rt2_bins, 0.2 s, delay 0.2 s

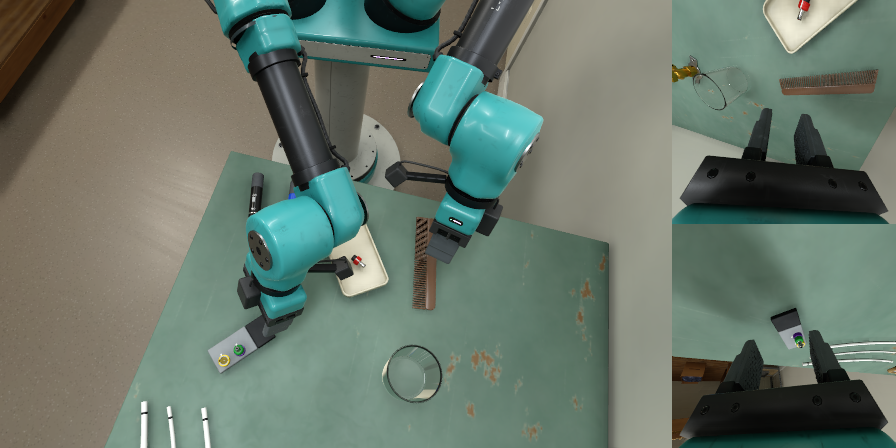R 830 -36 931, 26 -19 -95, 83 55 11, 58. L 715 216 995, 37 -8 -93, -85 37 -37, 30. Camera 964 65 1588, -40 -2 -92, -12 99 3

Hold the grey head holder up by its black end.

0 131 127 122 123 129 132 98 130 128 124 133 129 123 172
